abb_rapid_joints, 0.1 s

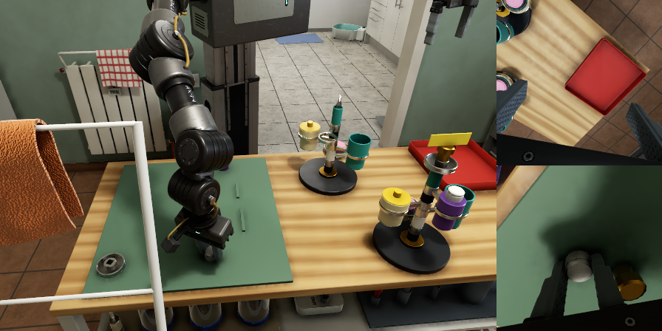R joints 80 28 -127 40 -56 34 -13, 600 -423 25, -10 14 -98, -83 -57 0, 27. L joints 129 25 -127 90 -72 35 149, 563 264 393, 0 0 -100, 0 100 0, 110. Torso joints 810. Base. Camera 1112 -619 647, -71 40 -58, 50 87 0
T_ROB_R: MoveAbsJ [79.7,28.0,-127.4,39.5,-56.0,34.0,-12.8], vmax, fine, tool0;
T_ROB_R: g_MoveTo 27.3;
T_ROB_L: MoveAbsJ [129.5,25.0,-126.7,90.5,-72.2,35.1,149.4], vmax, fine, tool0;
T_ROB_L: g_MoveTo 110.0;
Set_torso [809.8];
Set_base [0.0,0.0,0.0];

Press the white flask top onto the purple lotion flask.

T_ROB_R: MoveAbsJ [79.6,27.9,-127.5,39.3,-55.9,34.2,-12.9], vmax, fine, tool0;
T_ROB_R: g_MoveTo 1.6;
